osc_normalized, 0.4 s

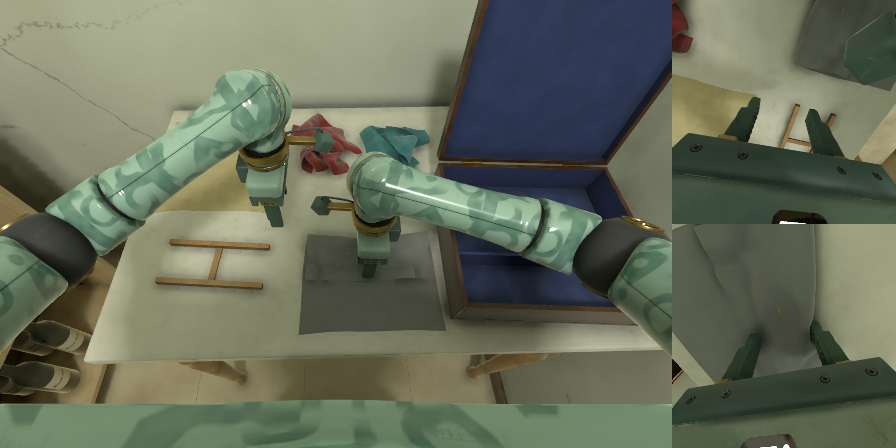R 408 -59 15, -1 0 -100, 100 -1 -1, 64. L 463 101 101, 0 0 -100, -100 0 0, 60. Base. Head 0 58. Camera 133 0 565, 53 0 -85, 0 -100 0

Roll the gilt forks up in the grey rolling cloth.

[-0.005, -0.001, 0.002, 0.000, 0.001, 0.000, -0.09, 0.000, 0.000, 0.000, 0.000, 0.000, 0.000, -0.09, 0.000, 0.000, 0.000, 0.000, 0.000]
